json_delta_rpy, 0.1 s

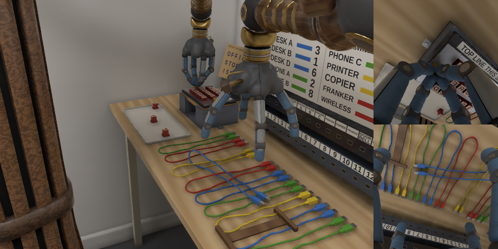R 364 -343 179, 0 0 -100, 67 74 0, 195, tips 0 -110 179, 110 0 179, 0 110 179, -110 0 179. L 682 161 122, -4 2 -100, 90 -44 -5, 7, tips 0 13 177, 15 -1 179, -1 -14 178, -14 0 178. Camera -273 -792 550, 62 66 -42, 73 -69 0

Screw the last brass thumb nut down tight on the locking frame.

{"left": {"position": {"x": 0.8, "y": 0.3, "z": -0.2}, "rotation": {"roll": 0.0, "pitch": -0.1, "yaw": -10.4}, "grip": 0.00}}
